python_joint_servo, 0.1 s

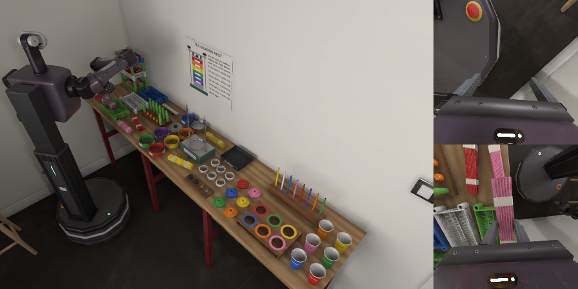R joints 113 38 -117 124 -70 7 121, 382 -134 954, 1 0 -100, -79 61 0, 35. L joints 8 20 -120 30 3 -8 117, 74 293 393, 0 0 -100, 0 100 0, 110. Torso joints 746. Base. Camera -1198 -1250 2101, 73 16 -66, 21 -98 0
right.servo_j([1.964, 0.659, -2.045, 2.159, -1.213, 0.126, 2.106])
right.gripper.move(0.035)
left.servo_j([0.140, 0.357, -2.093, 0.520, 0.053, -0.142, 2.050])
left.gripper.move(0.110)
torso.move(0.746)
base.move(0.000, 0.000, 0.000)

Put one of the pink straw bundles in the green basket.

right.servo_j([1.951, 0.647, -2.051, 2.128, -1.206, 0.121, 2.086])
right.gripper.move(0.033)
